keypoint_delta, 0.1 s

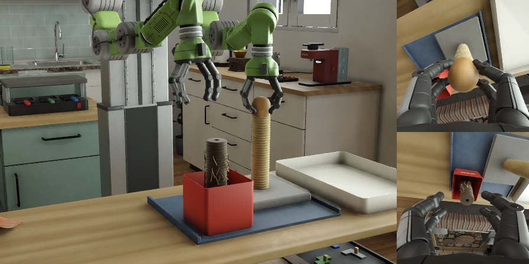R -6 220 1416, 9 99 -12, 82 0 57, 69, tips 19 -43 147, 18 43 146, -18 42 146, -18 -43 147. L 179 279 1576, 0 100 0, 100 0 7, 33, tips 20 24 145, 18 -24 146, -18 -24 145, -18 25 145. Base. Camera 556, 0 22 98, 100 1 0

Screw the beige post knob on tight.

R500500500497500497504500502t500500500i500501500m500500500r500500500 L500499499483499483518499519t498471487i500542477m500541478r500458478 B500500500
